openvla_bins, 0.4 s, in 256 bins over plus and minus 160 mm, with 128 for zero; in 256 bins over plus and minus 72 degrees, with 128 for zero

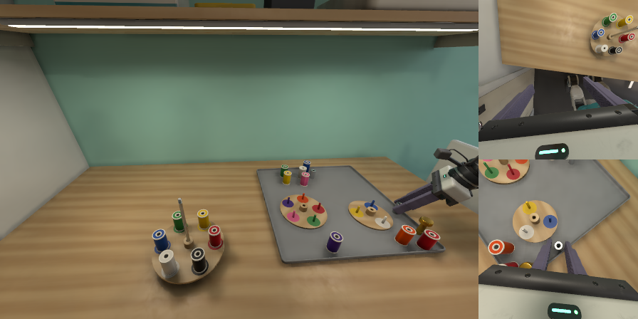R 539 156 605, -35 61 71, 66 -38 65, 33. L -355 102 175, 0 87 50, 94 -17 29, 128. Base. Head -20 30. Camera 472, 0 -87 -50

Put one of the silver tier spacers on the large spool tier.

128 128 128 128 128 128 24 128 128 128 128 128 128 255 128 128 128 128 128
